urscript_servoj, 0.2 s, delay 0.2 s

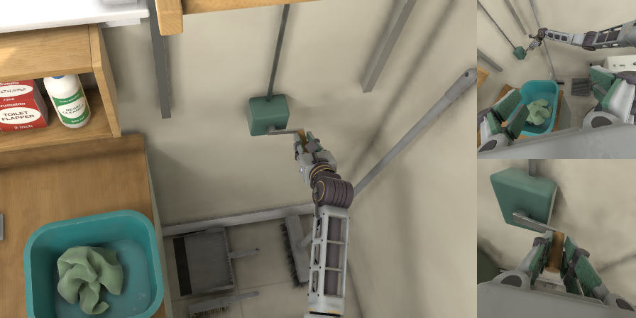R joints 43 41 -8 57 -124 46 -22, 819 -609 105, 85 1 -52, 0 -100 -2, 23. L joints 66 35 -26 141 -90 87 24, 340 7 416, 29 -77 -57, -94 -35 -2, 112. Torso joints 312. Camera 184 -238 1428, 42 -13 -90, -18 -98 6
servoj([0.7430, 0.7223, -0.1427, 1.0000, -2.1616, 0.8092, -0.3793]) # right
rq_move(203) # right
servoj([1.1545, 0.6191, -0.4463, 2.4608, -1.5714, 1.5224, 0.4240]) # left
rq_move(0) # left
set_torso([0.312])

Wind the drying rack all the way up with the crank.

servoj([0.6558, 0.6654, -0.1593, 1.0328, -2.2620, 0.7421, -0.3012]) # right
rq_move(255) # right
servoj([1.1561, 0.6182, -0.4466, 2.4596, -1.5707, 1.5229, 0.4241]) # left
